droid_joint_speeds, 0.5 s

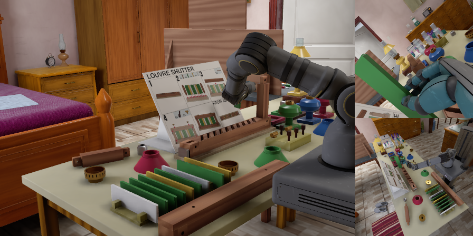R joints -29 61 -56 98 99 -33 60, 572 -290 206, 83 -55 -7, -55 -83 -9, 2, tips 13 31 104, 21 46 105, 5 47 105. Torso joints 518. Base. Camera -262 1008 479, 64 -72 -25, -75 -66 -3

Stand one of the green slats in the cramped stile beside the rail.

[0.32, 0.30, 0.21, -0.34, 0.35, -0.42, -0.15, 1.00, 0.000, 0.000, 0.000, 0.000, 0.000, 0.000, 0.000, 0.000, 0.000, 0.000, 0.000, 0.000, 0.000]
